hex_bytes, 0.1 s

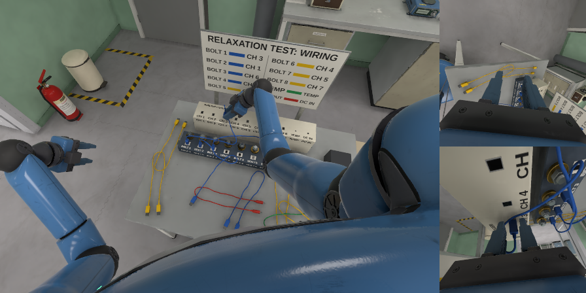R 35 762 603, -54 83 14, -24 0 -97, 28. L -435 623 330, 15 86 49, 27 -51 82, 40. Base. Head -21 60. Camera 1747, 0 87 50, 100 0 0

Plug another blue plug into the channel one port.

7FE7FA7AE800800800B41800800800800800800936800800800800800
